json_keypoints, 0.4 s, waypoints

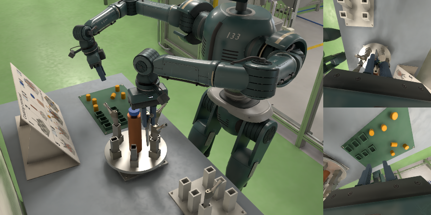R 387 -404 183, -26 14 -96, -45 -89 -1, 32. L 481 74 268, 0 0 -100, 96 -29 0, 16. Base. Camera 945 751 895, -50 -65 -57, -80 60 1
{"right": {"points": [418.1, -420.4, 297.6, 398.8, -380.6, 183.0, 375.3, -427.5, 182.7]}, "left": {"points": [481.1, 74.1, 387.9, 497.7, 68.9, 267.9, 463.6, 79.3, 268.0]}, "base": [0.0, 0.0, 0.000]}

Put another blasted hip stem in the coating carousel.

{"right": {"points": [418.0, -420.6, 297.5, 398.7, -380.7, 182.9, 375.2, -427.5, 182.6]}, "left": {"points": [504.8, 33.7, 387.2, 513.3, 27.9, 267.2, 496.5, 38.8, 267.2]}, "base": [-0.2, -0.1, 0.000]}
